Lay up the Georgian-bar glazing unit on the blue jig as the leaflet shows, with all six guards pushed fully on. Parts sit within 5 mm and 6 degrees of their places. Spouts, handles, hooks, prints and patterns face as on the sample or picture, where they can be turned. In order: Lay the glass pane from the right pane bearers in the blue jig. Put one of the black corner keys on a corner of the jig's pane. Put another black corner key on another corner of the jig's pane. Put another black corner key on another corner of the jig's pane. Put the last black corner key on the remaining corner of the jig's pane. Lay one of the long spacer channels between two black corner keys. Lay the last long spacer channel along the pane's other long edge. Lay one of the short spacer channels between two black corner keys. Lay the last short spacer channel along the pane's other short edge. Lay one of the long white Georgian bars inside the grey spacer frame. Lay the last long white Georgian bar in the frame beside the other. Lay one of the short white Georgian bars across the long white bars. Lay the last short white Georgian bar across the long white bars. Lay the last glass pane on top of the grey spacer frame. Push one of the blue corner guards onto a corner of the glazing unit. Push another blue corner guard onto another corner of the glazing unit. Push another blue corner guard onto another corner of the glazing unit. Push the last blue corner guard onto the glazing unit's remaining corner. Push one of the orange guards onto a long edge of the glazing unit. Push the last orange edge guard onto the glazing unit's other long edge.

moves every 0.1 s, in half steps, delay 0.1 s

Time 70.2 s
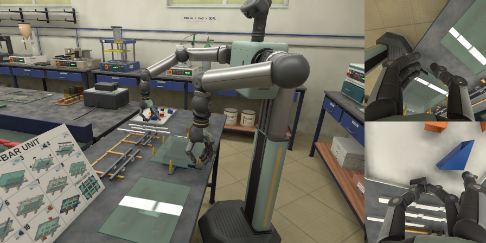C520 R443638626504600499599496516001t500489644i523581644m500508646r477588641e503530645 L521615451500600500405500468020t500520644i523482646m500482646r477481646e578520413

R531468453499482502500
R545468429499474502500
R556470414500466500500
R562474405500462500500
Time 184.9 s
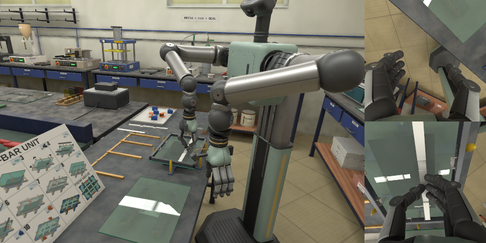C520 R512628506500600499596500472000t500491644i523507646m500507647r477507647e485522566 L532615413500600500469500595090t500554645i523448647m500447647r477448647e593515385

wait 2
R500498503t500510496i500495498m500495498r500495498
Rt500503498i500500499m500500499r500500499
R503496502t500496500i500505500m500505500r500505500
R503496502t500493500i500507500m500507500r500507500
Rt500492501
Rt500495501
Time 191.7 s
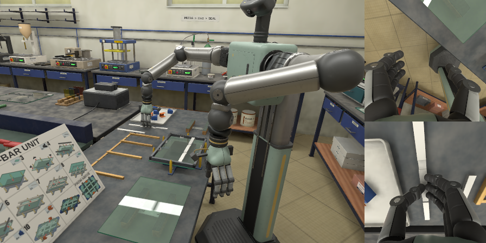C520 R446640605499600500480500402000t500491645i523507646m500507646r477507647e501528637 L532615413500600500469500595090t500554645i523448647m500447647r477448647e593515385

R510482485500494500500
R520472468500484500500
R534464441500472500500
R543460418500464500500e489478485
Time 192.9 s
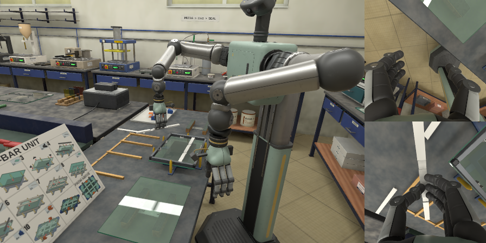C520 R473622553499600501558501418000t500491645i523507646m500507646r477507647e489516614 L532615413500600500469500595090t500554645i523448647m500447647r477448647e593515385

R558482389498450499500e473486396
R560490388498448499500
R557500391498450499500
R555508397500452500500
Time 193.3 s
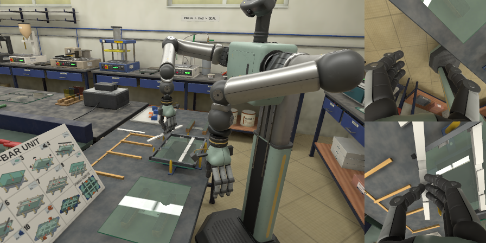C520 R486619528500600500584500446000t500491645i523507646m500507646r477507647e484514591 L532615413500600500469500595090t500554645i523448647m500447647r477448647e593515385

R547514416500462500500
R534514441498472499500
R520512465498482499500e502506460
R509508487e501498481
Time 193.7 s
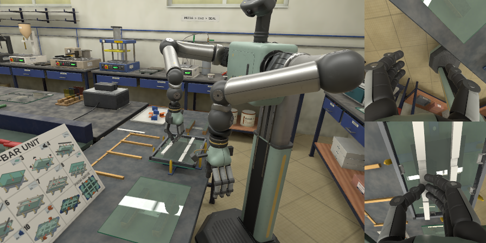C520 R494622512500600501595500469000t500491645i523507646m500507646r477507647e484516576 L532615412500600500469500595090t500554645i523448647m500447647r477448647e593515385

R503504500499498502500e500502493
Re499504502
hold
R502498501
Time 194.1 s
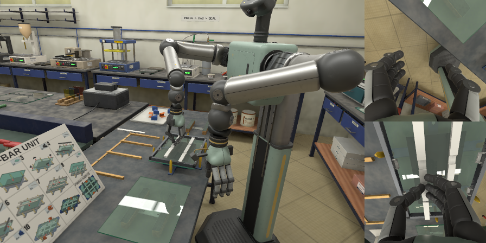C520 R495623510500600500596501473000t500491645i523507646m500507646r477507647e484517574 L532615413500600500469500595090t500554645i523448647m500447647r477448647e593515385

hold
hold
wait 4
R501500506
hold
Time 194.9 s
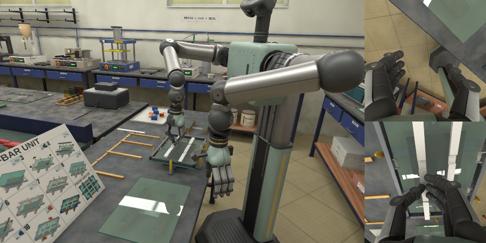C520 R495623510499600500596501473000t500491645i523507646m500507646r477507647e484517574 L532615413500600500469500595090t500554645i523448647m500447647r477448647e593515385

hold
hold
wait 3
R502500504498500499500
R502504504
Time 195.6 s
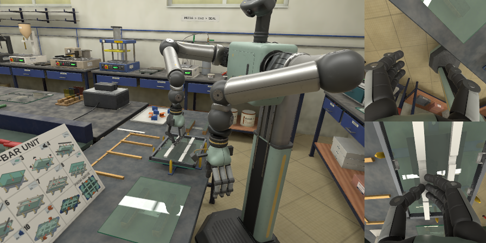C520 R495623510500600500596500473000t500491645i523507646m500507646r477507647e484517574 L532615413500600500469500595090t500554645i523448647m500447647r477448647e593515385

R502510504
R503512502499498502500
R502512501
R502514501
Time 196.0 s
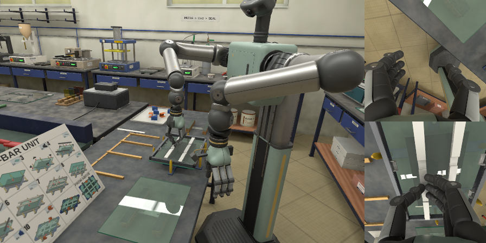C520 R496626510499600499596500473000t500491645i523507646m500507646r477507647e483519574 L532615413500600500469500595090t500554645i523448647m500447647r477448647e593515385

R502510501
R502506504
R502502504
hold
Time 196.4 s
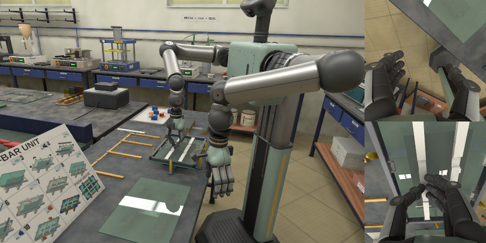C520 R496628510499600499596500473000t500491645i523507646m500507646r477507647e483520574 L532615413500600500469500595090t500554645i523448647m500447647r477448647e593515385

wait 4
Rt500511495i500495498m500495498r500495498
R500498503t500504497i500500499m500500499r500500499
Rt500496499i500505500m500505500r500505499
Rt500493500i500506500m500507500r500507500
Rt500492501i500506501
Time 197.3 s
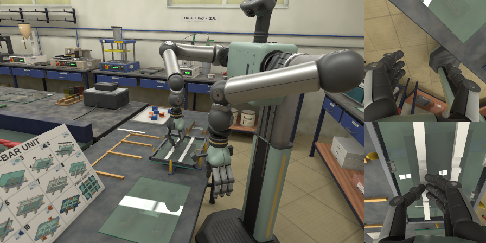C520 R495628510499600499596500473001t500490644i523509646m500509646r477509646e483520574 L532615413500600500469500595090t500554645i523448647m500447647r477448647e593515385

R503496502t500495501
R503494502
R500490503
R499482504
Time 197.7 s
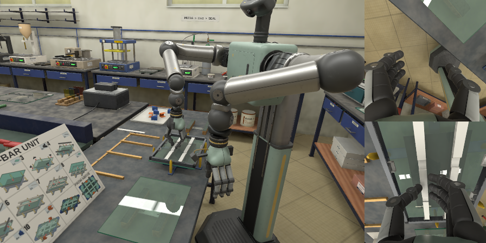C520 R496627510499600499596500473012t500484645i523514647m500514646r477514647e483519574 L532615413500600500469500595090t500554645i523448647m500447647r477448647e593515385

R497476508498504499500
R485474518498512499500
R469474534500520500500t500502500i500498500m500499500r500498500
R448480556500532500500r500499500e500484559
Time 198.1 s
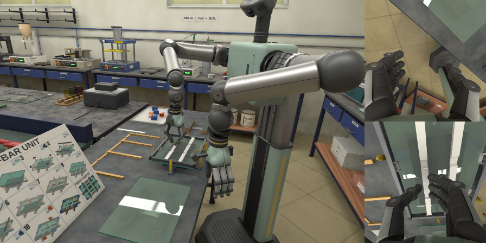C520 R494623512500600499595500469012t500484645i523514647m500514646r477514647e483517578 L532615413500600500469500595090t500554645i523448647m500447647r477448647e593515385

R434488573500542500500t500506498i500496499m500497499r500497499e501492574
R421496584500548500500t500501500i500499500m500498500r500499500e505500577
R417502590500552500500e509504575
R414504591500554500500
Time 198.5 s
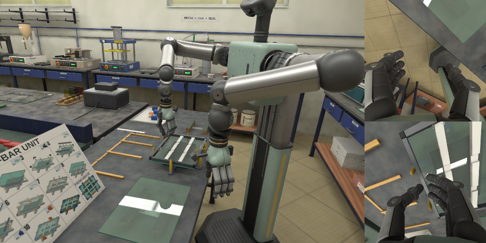C520 R477620529500600499579500439007t500488644i523511647m500512646r477512646e484515597 L532615413500600500469500595090t500554645i523448647m500447647r477448647e593515385

R415508589500554500500
R415512589500554500500
R417514590500554500500
R414516591502554501500
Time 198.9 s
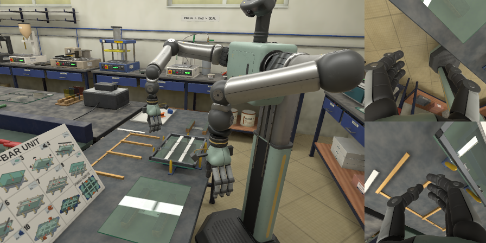C520 R458622548500600498548499412007t500487645i523512647m500512646r477512647e487519611 L532615413500600500469500595090t500554645i523448647m500447647r477448647e593515385

R415518589502552501500e505516518
R415522589502552501500e501516506
R419524587500552500500
R420528586500550500500
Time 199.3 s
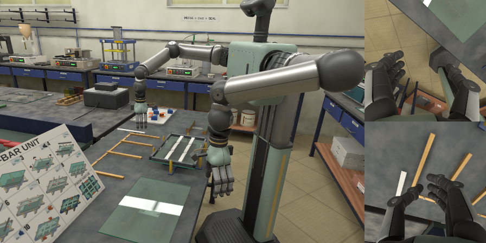C520 R439627568500600499509499400007t500487645i523512647m500512646r477512647e488523614 L532615413500600500469500595090t500554645i523448647m500447647r477448647e593516385

R426528577502546501500
R441528563502538501500
R457524548500528503500
R476516527500516503500
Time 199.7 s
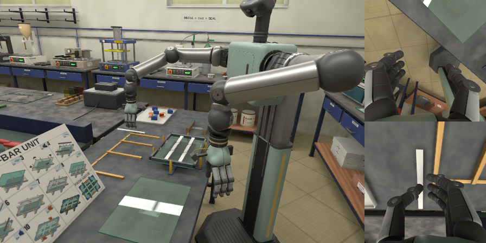C520 R424634583501600499478499402007t500487645i523512647m500512646r477512647e486530609 L532615413500600500469500595090t500554645i523448647m500447647r477448647e593516385

R491508513
R499504504
R502500501
hold
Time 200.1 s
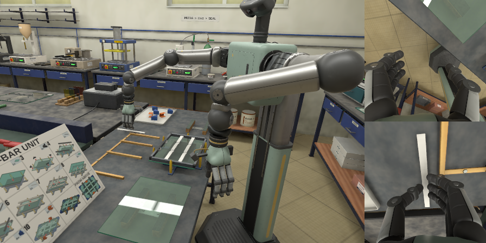C520 R421636585500600499473499404007t500487645i523512647m500512646r477512647e486532608 L532615413500600500469500595090t500554645i523448647m500447647r477448647e593516385

R503498500500502500500
hold
R502498501500500500500
hold
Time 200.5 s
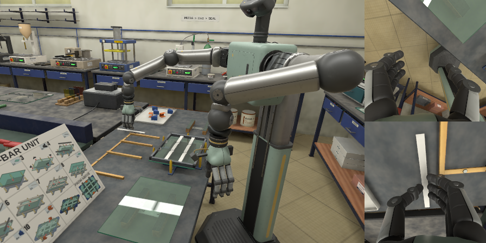C520 R421636585500600499472499404007t500487645i523512647m500512646r477512647e486532607 L532615413500600500469500595090t500554645i523448647m500447647r477448647e593516385

hold
R504498501
hold
hold
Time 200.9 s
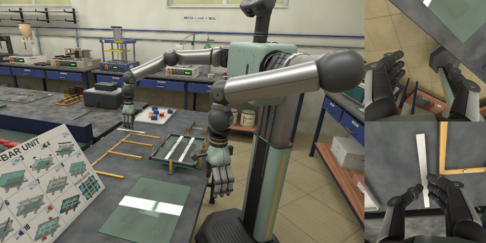C520 R421636585500600499473499404007t500487645i523512647m500512646r477512647e486532607 L532615413500600500469500595090t500554645i523448647m500447647r477448647e593516385

hold
hold
hold
hold
hold
hold
R504498501
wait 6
R503500500
R503504500
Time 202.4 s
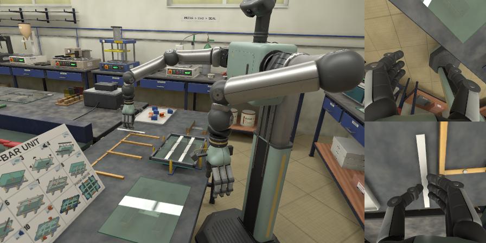C520 R422636585500600499473499404007t500487645i523512647m500512646r477512647e486532608 L532615413500600500469500595090t500554645i523448647m500447647r477448647e593516385

R503508500
R503512500
R503516500
R503516500
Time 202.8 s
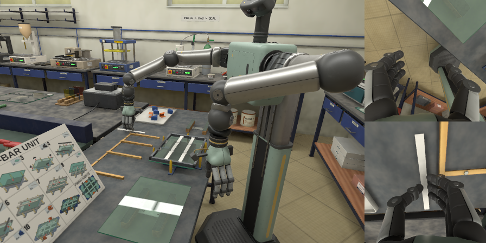C520 R422639585500600499473499404007t500487645i523512647m500512646r477512647e486534606 L532615413500600500469500595090t500554645i523448647m500447647r477448647e593516385

R503512500
R502506501t500502500i500498500m500499500r500498500
R503502502t500505500i500495500m500495500r500495500
Ri500494500r500495500
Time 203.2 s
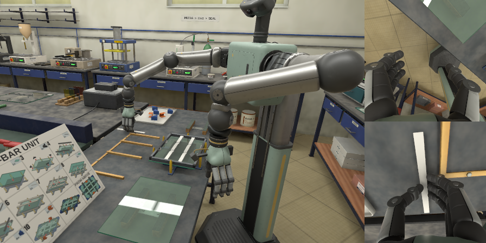C520 R422641585500600499473499404004t500488645i523510647m500511647r477510647e486535606 L532615413500600500469500595090t500554645i523448647m500447647r477448647e593516385

Rt500505500i500494500m500495500r500495500
Rt500501500i500498500m500499500r500499500
Rt500505498i500497499m500498499r500497499
Rt500510495i500495497m500496498r500495497
Rt500513494i500493497m500494497r500493497
hold
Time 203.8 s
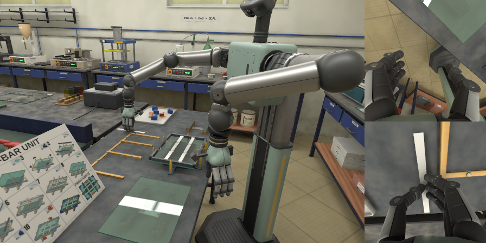C520 R422640584500600499473499404000t500491645i523507647m500507646r477507647e486535606 L532615413500600500469500595090t500554645i523448647m500447647r477448647e593516385

R503500502i500493497
R506494499500498500500
R515484493500488500500
R526474484500474500500
R544468470499456502500e504458525
R561466455499438502500e508454527
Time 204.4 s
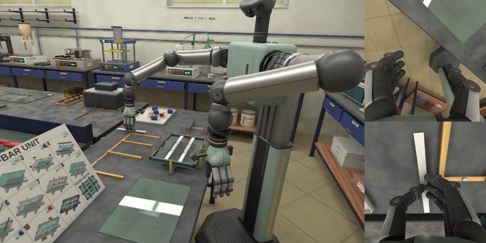C520 R425637582500600499487499401000t500491645i523507647m500507646r477507647e487529611 L532615413500600500469500595090t500554645i523448647m500447647r477448647e593515385

R575466445500424500500e508458520
R581468440500416500500
R583470438500414500500
R583470438500414497500
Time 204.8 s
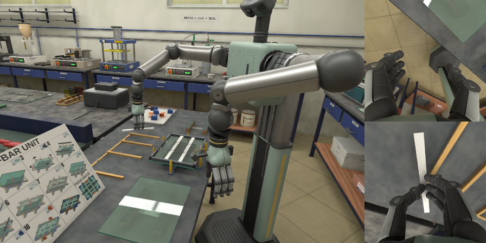C520 R441630570499600499544500410000t500491645i523507647m500507646r477507647e489520616 L532615413500600500469500595090t500554645i523448647m500447647r477448647e593516385

R584472437500412497500e498466486
R584472437500412500500e497468480
R584472437500412500500e495486482
R583472438498412499500
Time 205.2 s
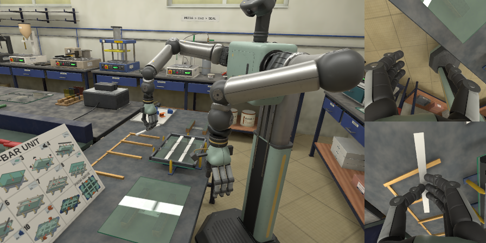C520 R457625557499600499586500449000t500491645i523507647m500507646r477507647e489515614 L532615413500600500469500595090t500554645i523448647m500447647r477448647e593515385

R583474438498412499500
R583478438500412500500
R584484437500412500500
R584486437500414500500e489478436
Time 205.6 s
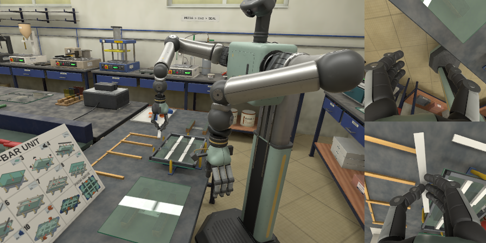C520 R477619542499600499598501522000t500491645i523507647m500507646r477507647e487510605 L532615413500600500469500595090t500554645i523448647m500447647r477448647e593516385

R583492438500414500500e489480429
R583496438500412500500e491486423
R578504442498418499500e495492421
R569510451498428499500e497502427
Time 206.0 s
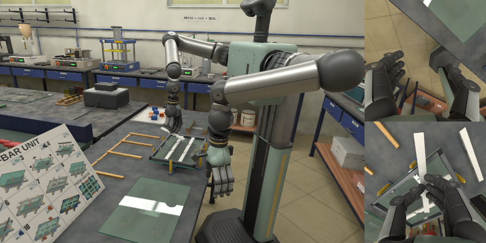C520 R493618529499600499569501572000t500491645i523507647m500507646r477507647e485507592 L532615413500600500469500595090t500554645i523448647m500447647r477448647e593515385

R555516463500442500500
R540520474500460500500
R522518486498478499500
R508512496
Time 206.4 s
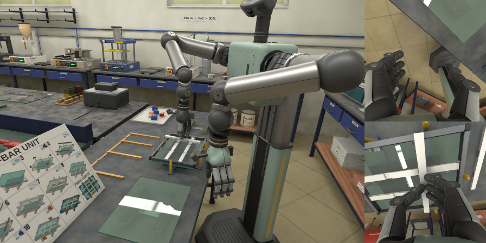C520 R505622520499600500531501595000t500491645i523507647m500507646r477507647e485508578 L532615413500600500469500595090t500554645i523448647m500447647r477448647e593515385

hold
R502500504
hold
hold
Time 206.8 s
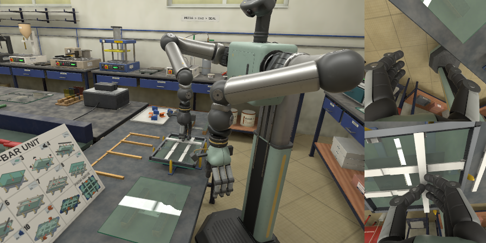C520 R506623520500600499528501596000t500491645i523507647m500507646r477507647e485509577 L532615413500600500469500595090t500554645i523448647m500447647r477448647e593515385

hold
hold
R499500504
hold
R499498504
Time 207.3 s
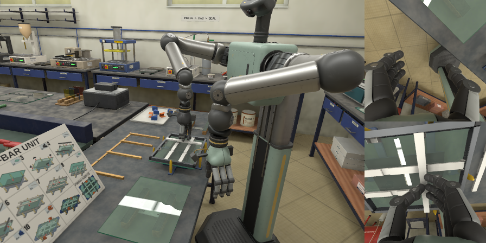C520 R506623520500600499528501596000t500491645i523507647m500507646r477507647e484510578 L532615413500600500469500595090t500554645i523448647m500447647r477448647e593515385

R500498503
hold
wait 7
R502502504
R502506504502498501500
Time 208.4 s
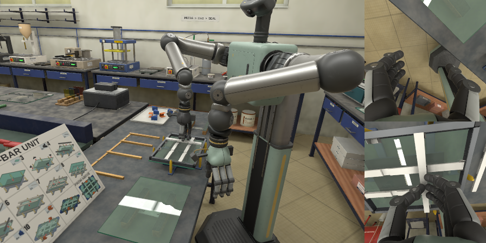C520 R506623520500600499528501596000t500491645i523507647m500507646r477507647e484510578 L532615413500600500469500595090t500554645i523448647m500447647r477448647e593515385

R502510504
R502514504
R502516504499500502500
R500516503
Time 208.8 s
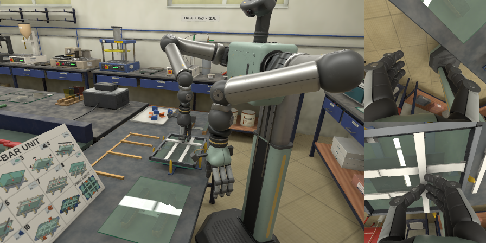C520 R506626520499600500528500596000t500491645i523507647m500507646r477507647e484512576 L532615413500600500469500595090t500554645i523448647m500447647r477448647e593515385

R500514503
R503512502
R503510502
R500512503
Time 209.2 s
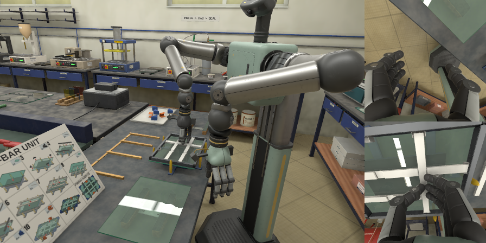C520 R506628520499600499528501596000t500491645i523506647m500507646r477507646e484513576 L532615413500600500469500595090t500554645i523448647m500447647r477448647e593515385

hold
hold
R502506504
R502502504
R502500504
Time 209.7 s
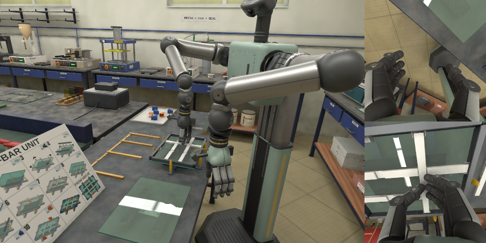C520 R506628520499600499528501596000t500491645i523507647m500507646r477507646e484513576 L532615413500600500469500595090t500554645i523448647m500447647r477448647e593515385

hold
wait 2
R502500501
hold
hold
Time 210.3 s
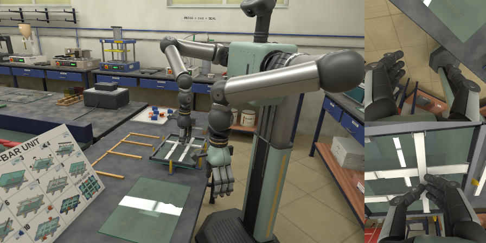C520 R506628520499600499528501596000t500491645i523507647m500507646r477507646e484513576 L532615413500600500469500595090t500554645i523448647m500447647r477448647e593515385

R502498501t500512494
Rt500508495i500497498m500497498r500497498
R500496503t500500498i500503499m500503499r500503499
Rt500494500i500507500m500507500r500507500
Rt500493501i500507501m500507501r500507501
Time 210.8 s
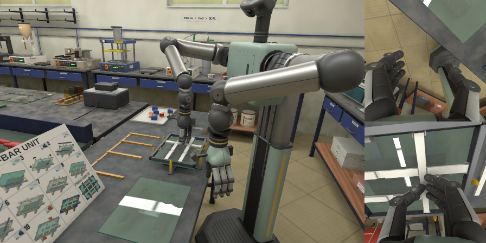C520 R506628520499600499528501596000t500491644i523508646m500508645r477508646e484513576 L532615413500600500469500595090t500554645i523448647m500447647r477448647e593515385

R503498502t500494501i500505501m500505501r500505501
R503496502
R502492501
R500486503
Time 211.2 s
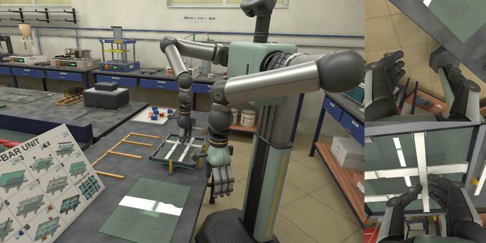C520 R506627520499600499528501596011t500485645i523514647m500514646r477514647e484513576 L532615413500600500469500595090t500554645i523448647m500447647r477448647e593515385

R500480503
R502478504
R503478502t500502500i500498500m500499500r500498500
R502482501r500499500
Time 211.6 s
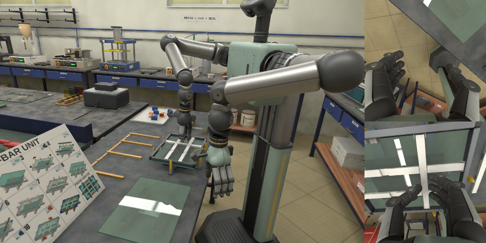C520 R506623520499600499528501596012t500484645i523514647m500514646r477514647e485509578 L532615413500600500469500595090t500554645i523448647m500447647r477448647e593515385

R502488501t500506498i500496499m500497499r500497499
Rt500501500i500499500m500498500r500499500
R500498503t500503499i500498499r500498499
Rt500499501i500501500r500500501
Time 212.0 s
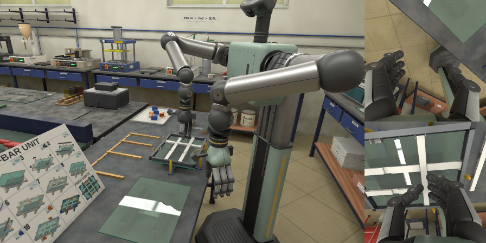C520 R506621520499600499528501596006t500488644i523511646m500512646r477512646e485508578 L532615413500600500469500595090t500554645i523448647m500447647r477448647e593515385

hold
B500501500
B501505496
Rr500499499 B502513488
B503522479
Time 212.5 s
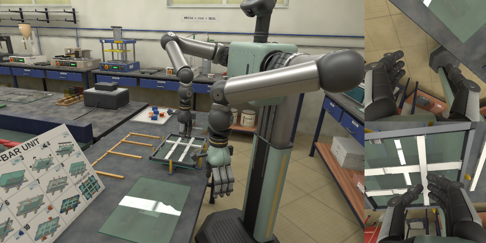C520 R506621520499600499528501596007t500487645i523512646m500512646r477512647e485508578 L532615413500600500469500595090t500554645i523448647m500447647r477448647e593515384

B504531471
B506539464
B507546457
B508551452
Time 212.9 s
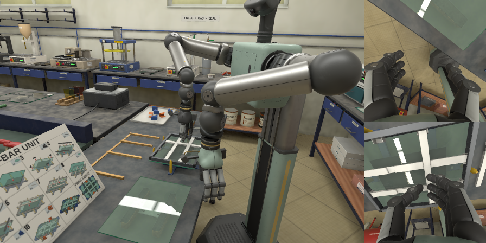C520 R507621515499600499537501593007t500487645i523512646m500512646r477511646e493508573 L522615405500600500479500598090t500554645i523448647m500447647r477448647e577515369

B509556447
B510558445
B511561442
B511561442
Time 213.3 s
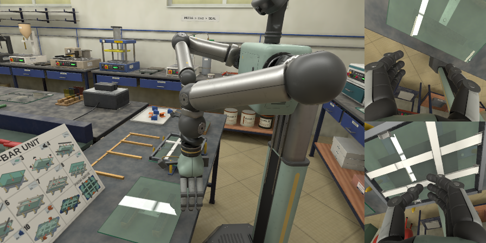C520 R508621505499600500552501585007t500487645i523512646m500512646r477511646e504508565 L505615395500600500495500600090t500554645i523448647m500447647r477448647e552515349

B510560443
B510559444
B509554448
B508551451
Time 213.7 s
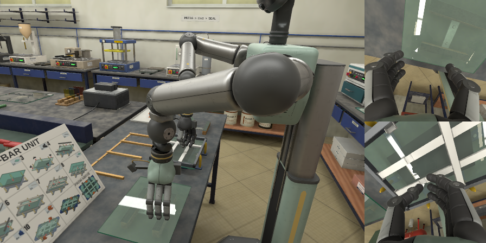C520 R507621496499600500564501576007t500487645i523512646m500512646r477511646e511508558 L487615388500600500511500599090t500554645i523448647m500447647r477448647e531515338

B507543459
B506537465
B504530471
B502521480
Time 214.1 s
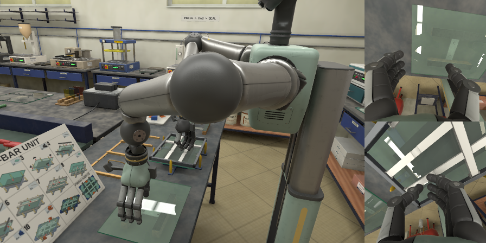C520 R505621489499600500575501566007t500487645i523512646m500512646r477511646e519508549 L470615384500600500525500597090t500554645i523448647m500447647r477448647e505515328

B502512489
hold
hold
hold
